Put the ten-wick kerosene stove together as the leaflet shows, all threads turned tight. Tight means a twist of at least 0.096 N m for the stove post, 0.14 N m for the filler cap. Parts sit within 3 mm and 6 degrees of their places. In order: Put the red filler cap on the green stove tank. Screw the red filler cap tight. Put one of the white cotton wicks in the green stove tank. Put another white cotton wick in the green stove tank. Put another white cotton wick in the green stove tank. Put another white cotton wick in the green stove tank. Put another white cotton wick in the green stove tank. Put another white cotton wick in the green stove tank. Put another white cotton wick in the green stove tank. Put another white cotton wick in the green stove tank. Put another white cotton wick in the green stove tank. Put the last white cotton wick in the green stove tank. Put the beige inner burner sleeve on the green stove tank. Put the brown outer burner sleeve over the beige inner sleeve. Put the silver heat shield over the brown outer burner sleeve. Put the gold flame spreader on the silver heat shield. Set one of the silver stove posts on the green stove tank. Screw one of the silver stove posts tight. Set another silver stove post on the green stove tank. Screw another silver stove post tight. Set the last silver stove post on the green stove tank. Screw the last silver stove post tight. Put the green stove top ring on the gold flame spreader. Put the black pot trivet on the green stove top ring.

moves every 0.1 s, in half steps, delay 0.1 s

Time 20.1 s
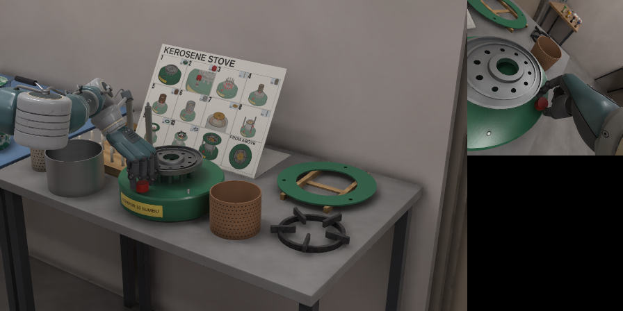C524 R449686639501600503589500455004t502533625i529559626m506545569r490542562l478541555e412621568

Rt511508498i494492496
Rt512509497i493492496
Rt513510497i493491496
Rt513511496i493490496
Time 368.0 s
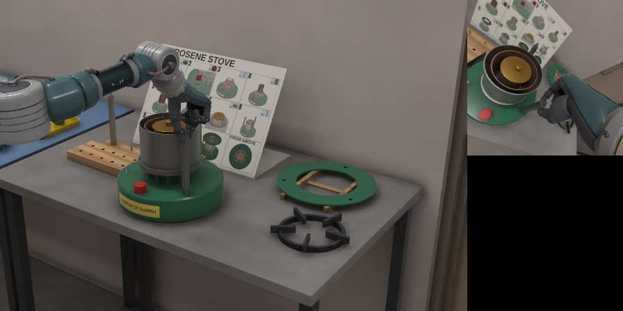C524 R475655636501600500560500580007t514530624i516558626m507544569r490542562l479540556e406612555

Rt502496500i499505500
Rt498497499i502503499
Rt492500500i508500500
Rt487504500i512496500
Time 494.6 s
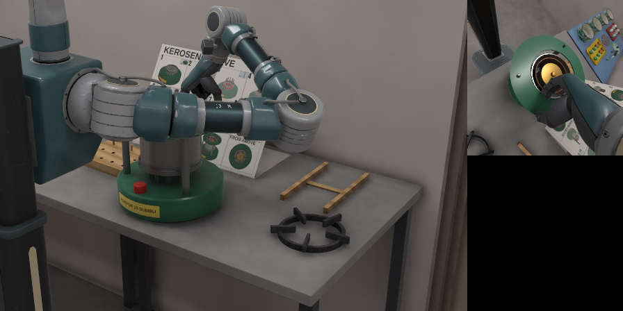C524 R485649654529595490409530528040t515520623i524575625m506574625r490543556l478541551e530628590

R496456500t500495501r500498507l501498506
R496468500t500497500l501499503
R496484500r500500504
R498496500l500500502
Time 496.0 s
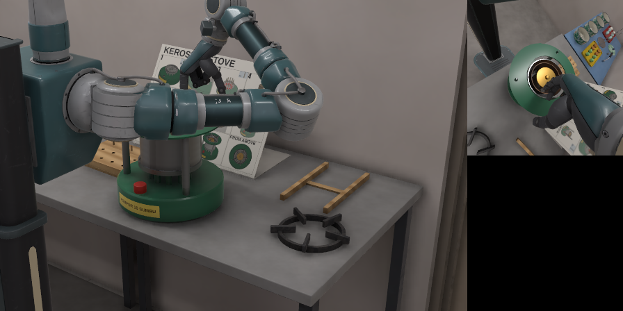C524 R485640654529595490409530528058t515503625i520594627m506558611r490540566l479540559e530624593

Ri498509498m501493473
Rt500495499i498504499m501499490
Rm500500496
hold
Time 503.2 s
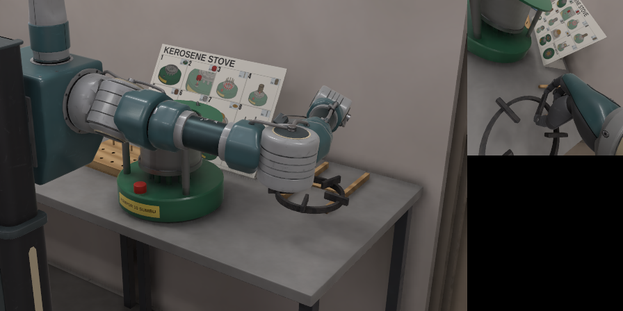C524 R537672634500600500468500595035t515512625i516578625m506545562r490542556l478542551e522623534

R459404522
R449412526
R439422532
R428432537500500498500
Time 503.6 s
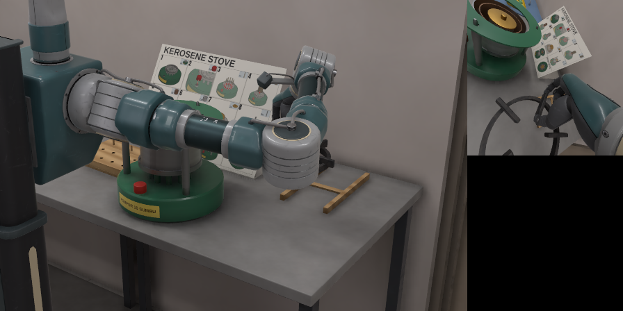C524 R526653639500600500468500595035t515512625i516578625m506545562r490543555l478542551e524624539

R422442541e520502549
R416454543498502500500
R410466547
R406478548
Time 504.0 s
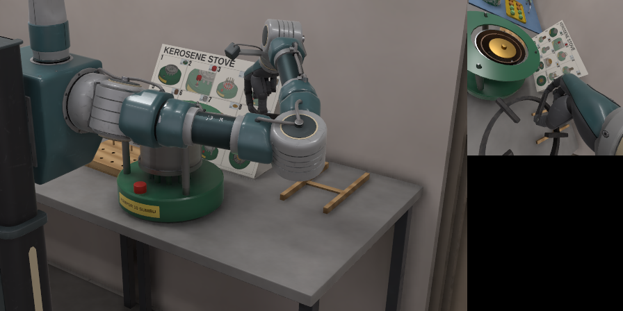C524 R509643649500600500469500595035t515512625i516578625m506545562r490543555l478542551e528625551

R406486548
R408492548
R408494546500502500500e511498582
R410494547
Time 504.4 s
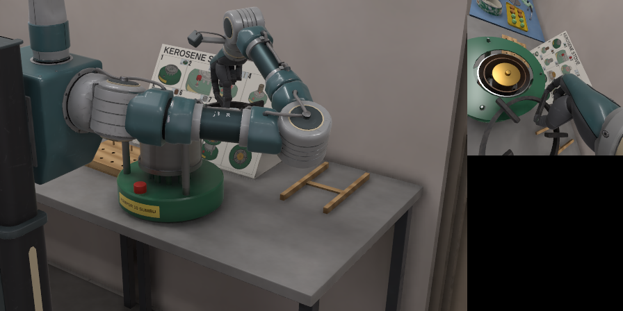C524 R489640660500600500470500595035t515512625i516578625m506545562r490543555l478542551e531626569

R414494545
R418496543
R420498541
R422500539
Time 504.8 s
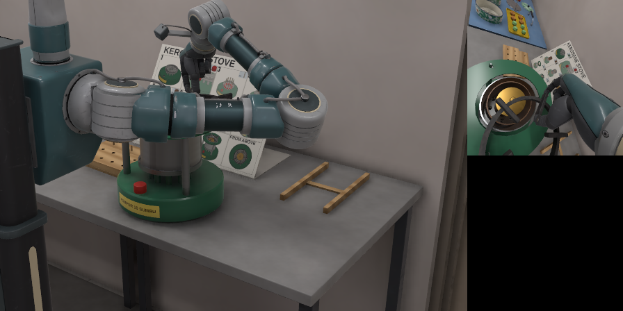C524 R472640669500600500470500595035t515512625i516578625m506545562r490543555l478542551e530625589

R428500537500502500500
R441504530
R457508520
R476514511
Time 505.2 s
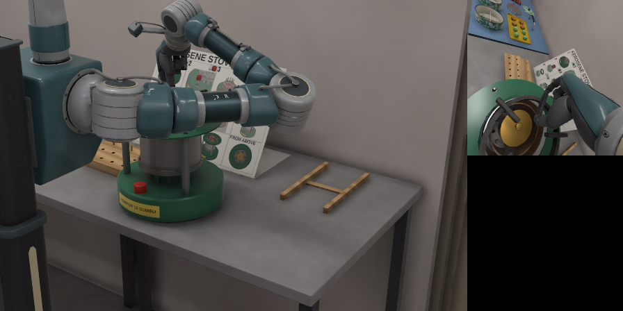C524 R459641676500600500471500596035t515512625i516578625m506545562r490543555l478542551e527624603

R488518504
R496518500
Rt502522497
hold
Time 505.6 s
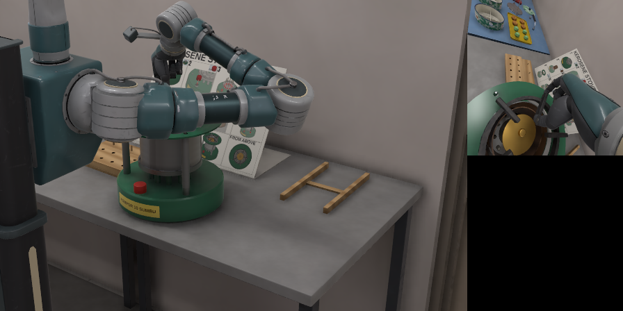C524 R458644676500600500471500596035t515512625i516578625m506545562r490543555l478542551e526626604

hold
hold
hold
R496500500500500498500
R494502500506498500500
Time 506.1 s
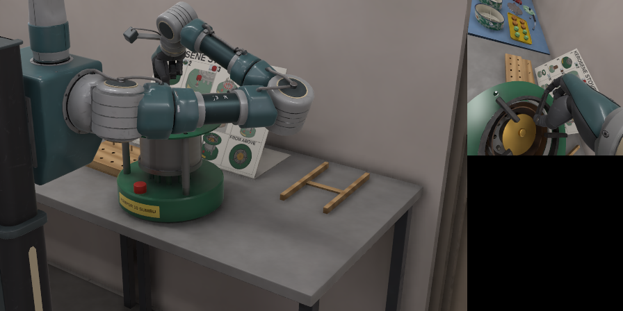C524 R458644676500600501471499596035t516512625i516578625m506545562r490543555l478542551e526626604

R492506500508498500500
R496510498
R498508496
R500504494
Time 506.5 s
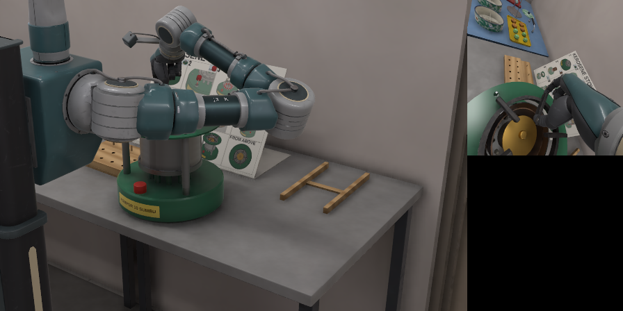C524 R458645676500600505470495595035t516512625i516578625m506545562r490543555l478542551e527628602

R498502494
R498504496494500498500
R496508500490500498500
R496510502490500498500
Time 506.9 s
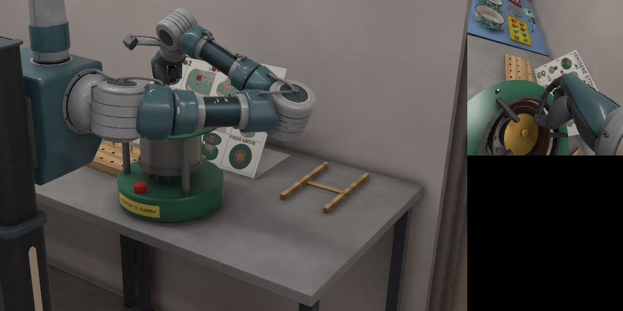C524 R458646675500600503470498595035t516512625i516578625m506545562r490543555l478542551e527628602

R496510504490500496500
R496508504492500496500
R496508504494500498500
R498508504
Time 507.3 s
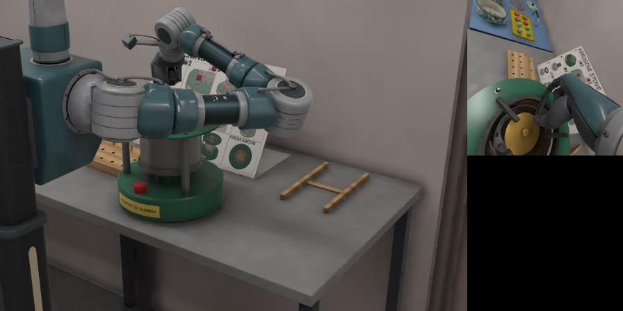C524 R458648676502600497470503595035t516512625i516578625m506545562r490543555l478542551e526628605

R498506502
R496506500
hold
hold
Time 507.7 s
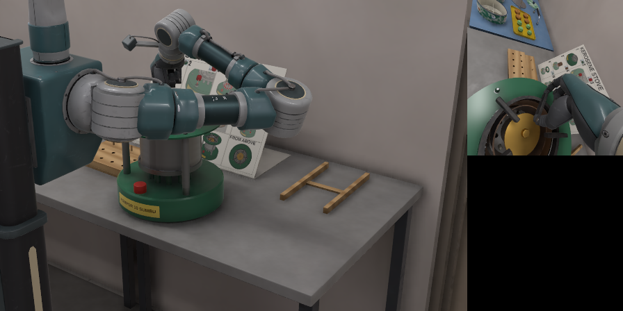C524 R458650677502600496470504595035t516512625i516578625m506545562r490543555l478542551e525628605

R498500500
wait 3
R498498500
R500498500498498500500
R498500500
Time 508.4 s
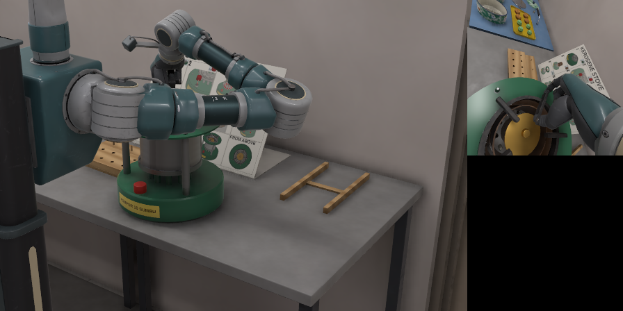C524 R458650677502600496469504595035t516512625i516578625m506545562r490543555l478542551e526628605

hold
R496502500
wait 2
R498502500500500500500t500516498i501485498
R498500500t500506500i500495500
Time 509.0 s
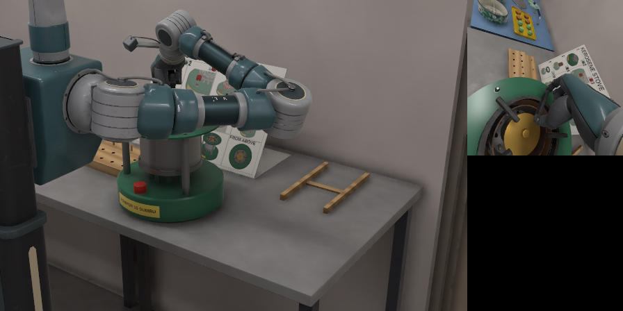C524 R458650677502600497469504595035t516512625i515578625m506545562r490543555l478542551e526629605

Rt500499500i500501500
R496498500t500499500i500501500
R496488498t500499500i500502500
R498474498t500498500i500502500e500476504
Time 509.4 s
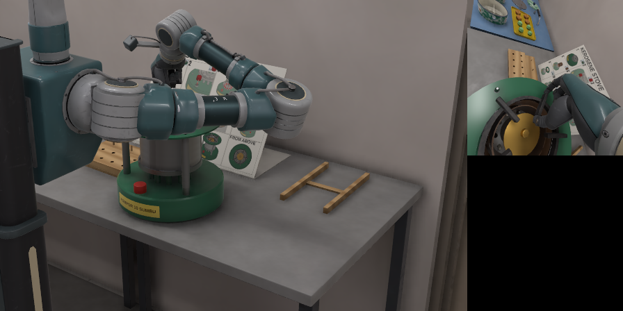C524 R458649677502600496469504595038t516510625i515581625m506545562r490543555l478542551e526628605

R498458498t500495500i500506500m500499502r500499501l500499501
R496446492i500506500m500499506r500499502l500500503
R495440476t499498500r500498506l501498505
R494440458m500500506r500499504l500499503
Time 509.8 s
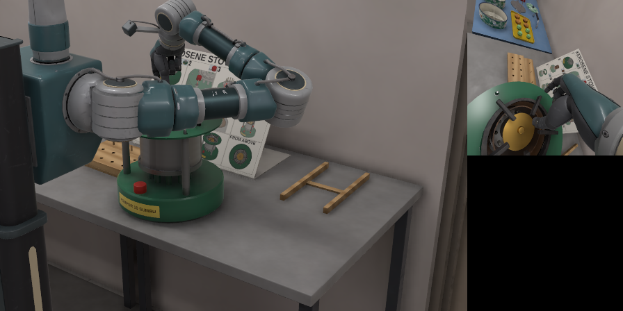C524 R458638674502600496469504595045t516506625i515587625m506544567r490542558l478541554e526621606

R492444442m500500506r500499507l501498505
R491450434m500500505r500499505
R491458434
R490466442m500500502r500500502l500500501
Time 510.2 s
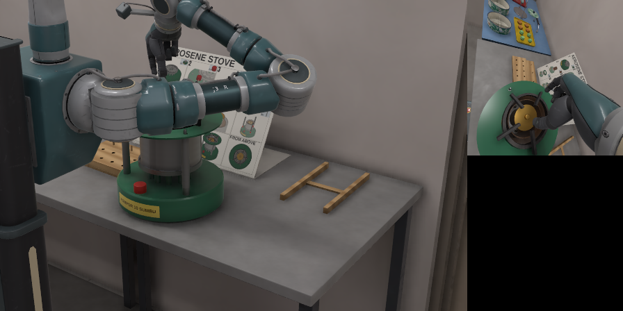C524 R456626661502600497469503595045t515506625i515587625m506544573r490540565l479539559e528614600

R492476458m500500501
R493486472
R495494486
hold
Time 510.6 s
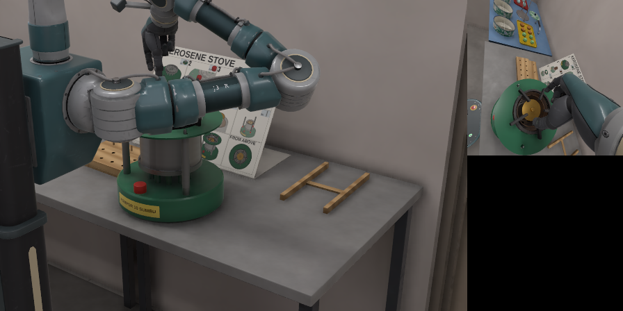C524 R455622654502600497469504595045t515506625i515587625m506544574r490540566l478539559e528611598

hold
hold
hold
hold
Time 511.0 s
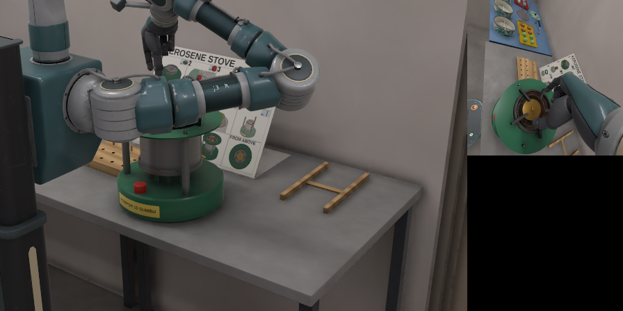C524 R455622654501600496469504595045t515506625i515587625m506544574r490540566l478539559e528611598

hold
hold
hold
hold
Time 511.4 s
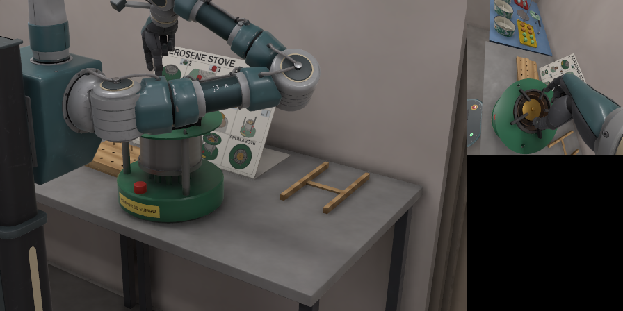C524 R455622654501600496469504595045t515506625i515587625m506544574r490540566l478539559e528611598

done
